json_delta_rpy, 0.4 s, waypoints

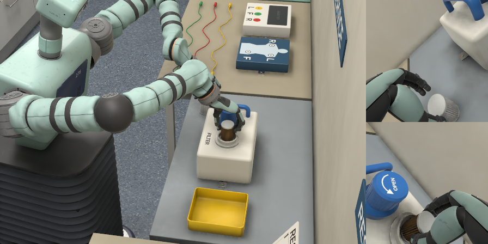R 598 57 150, 0 0 -100, 97 23 0, 34, tips 13 16 105, 18 62 106, 4 62 105. L 453 308 70, 0 0 -100, -92 -38 0, 49, tips 13 -9 105, 18 -70 105, 4 -72 105. Base. Camera 896 -1144 1091, -27 75 -60, 95 33 -2

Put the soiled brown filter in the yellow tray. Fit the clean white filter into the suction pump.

{"right": {"position": {"x": 0.0, "y": 0.3, "z": -0.3}, "rotation": {"roll": 0.0, "pitch": 0.1, "yaw": 0.0}, "grip": 0.21, "thumb": {"thumb_x": 0.9, "thumb_y": 11.9, "thumb_z": -2.5}, "index": {"index_x": 0.0, "index_y": -7.7, "index_z": -2.0}, "middle": {"middle_x": 0.0, "middle_y": -4.0, "middle_z": -0.9}}, "left": {"position": {"x": 1.1, "y": -0.2, "z": -27.0}, "rotation": {"roll": 0.1, "pitch": 0.0, "yaw": 0.0}, "grip": 0.38, "thumb": {"thumb_x": 0.0, "thumb_y": -6.9, "thumb_z": 0.0}, "index": {"index_x": 0.0, "index_y": 7.8, "index_z": 0.0}, "middle": {"middle_x": 0.0, "middle_y": 9.3, "middle_z": 0.0}}, "base": {"forward": -0.1, "left": 0.0, "turn_left": 0.0}}
